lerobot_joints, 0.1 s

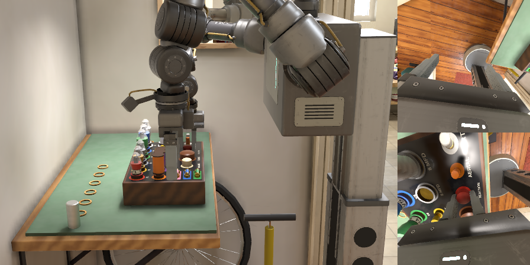R joints 97 39 -118 135 -69 -13 -87, 366 -258 103, 0 0 -100, -100 1 0, 28. L joints 140 -13 137 134 37 18 162, 386 359 273, 0 0 -100, 0 -100 0, 110. Torso joints 806. Base. Camera 336 1381 644, 0 -96 -29, -100 1 -2
{"right_j1.pos": 97.0, "right_j2.pos": 38.5, "right_j3.pos": -118.3, "right_j4.pos": 135.0, "right_j5.pos": -68.8, "right_j6.pos": -12.8, "right_j7.pos": -86.6, "right_grip.pos": 26, "left_j1.pos": 140.2, "left_j2.pos": -13.4, "left_j3.pos": 136.8, "left_j4.pos": 133.7, "left_j5.pos": 36.5, "left_j6.pos": 17.5, "left_j7.pos": 162.1, "left_grip.pos": 100, "t1.pos": 806.3, "forward.pos": 0.0, "left.pos": 0.0, "turn_left.pos": 0.0}

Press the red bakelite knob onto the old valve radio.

{"right_j1.pos": 97.1, "right_j2.pos": 38.8, "right_j3.pos": -118.1, "right_j4.pos": 135.1, "right_j5.pos": -68.7, "right_j6.pos": -12.4, "right_j7.pos": -86.8, "right_grip.pos": 17, "left_j1.pos": 140.4, "left_j2.pos": -13.5, "left_j3.pos": 136.8, "left_j4.pos": 133.6, "left_j5.pos": 36.5, "left_j6.pos": 17.8, "left_j7.pos": 162.2, "left_grip.pos": 100, "t1.pos": 805.3, "forward.pos": 0.0, "left.pos": 0.0, "turn_left.pos": 0.0}
